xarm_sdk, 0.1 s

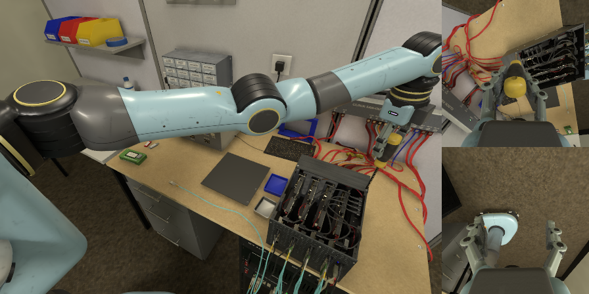R 506 -242 804, -5 0 -100, 0 -100 0, 104. L 547 671 1043, 7 4 -100, -45 -89 -7, 31. Camera 423 132 1419, -42 63 -65, 86 51 -6
right.set_servo_cartesian([506.1, -242.5, 804.0, -180.0, 3.1, -0.1])
right.set_gripper_position(850)
left.set_servo_cartesian([547.4, 671.3, 1042.9, -176.0, -2.8, -27.0])
left.set_gripper_position(256)

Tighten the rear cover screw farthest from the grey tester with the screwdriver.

right.set_servo_cartesian([506.9, -241.3, 803.7, -180.1, 3.2, -0.1])
left.set_servo_cartesian([548.6, 673.7, 1032.4, -175.7, -1.4, -41.0])
left.set_gripper_position(0)
